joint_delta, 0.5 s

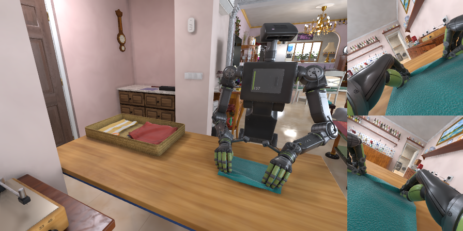R joints 10 9 -21 87 -27 -17 50, 594 -106 825, 66 23 -72, 74 -3 67, 0, tips 15 40 125, 22 47 125, 3 50 127, -13 47 121, -27 49 109. L joints 23 18 -44 80 -42 -17 84, 605 43 824, 61 -35 -71, -73 10 -67, 0, tips 16 -40 124, 22 -48 125, 4 -51 126, -12 -47 122, -27 -49 110. Torso joints 445. Base. Camera 1284 -21 1295, -85 -44 -31, -46 89 -1

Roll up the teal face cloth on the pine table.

R506511486516519472498542t500477499i500527501m501525499r500526501l499527501 L500500500500500500500501t500489496i499506498m501505497r500499499l500499500
